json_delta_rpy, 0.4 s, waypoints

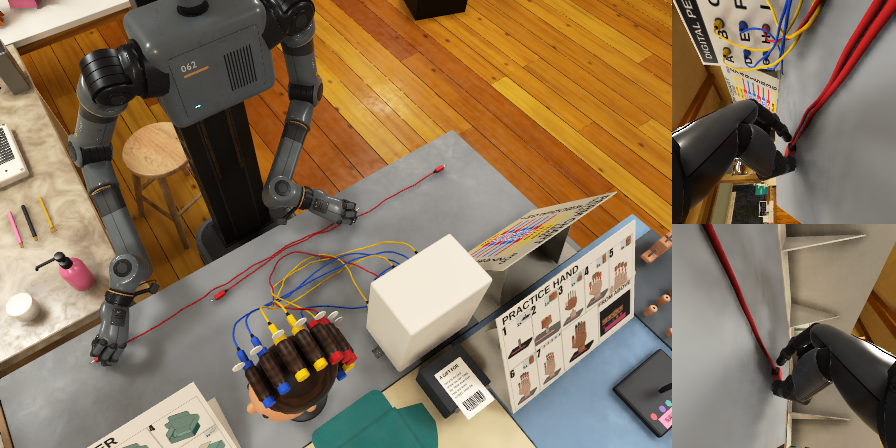R 390 -552 18, 0 -76 -65, 96 -17 20, 12, tips 16 27 123, 25 66 125, 6 44 75, -13 41 67. L 386 183 18, -5 76 -65, -95 -24 -21, 11, tips 16 -27 123, 25 -66 125, 6 -44 75, -13 -40 67. Camera 1031 -274 1196, -45 29 -84, 56 83 -1

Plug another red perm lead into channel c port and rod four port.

{"right": {"position": {"x": 0.3, "y": -1.2, "z": -1.4}, "rotation": {"roll": -0.1, "pitch": -0.2, "yaw": -0.6}, "grip": 0.07, "thumb": {"thumb_x": 0.9, "thumb_y": 4.5, "thumb_z": -0.1}, "index": {"index_x": 0.0, "index_y": -4.0, "index_z": 0.0}, "middle": {"middle_x": 0.0, "middle_y": 0.0, "middle_z": 0.1}, "ring": {"ring_x": -0.1, "ring_y": 0.0, "ring_z": 0.1}}, "left": {"position": {"x": -0.5, "y": 0.4, "z": -0.9}, "rotation": {"roll": -0.1, "pitch": 0.1, "yaw": -0.2}, "grip": 0.05, "thumb": {"thumb_x": 0.5, "thumb_y": -5.1, "thumb_z": -0.1}, "index": {"index_x": -1.0, "index_y": 7.0, "index_z": -1.0}, "middle": {"middle_x": 0.0, "middle_y": -0.2, "middle_z": -0.6}, "ring": {"ring_x": 0.0, "ring_y": 0.0, "ring_z": 0.1}}}
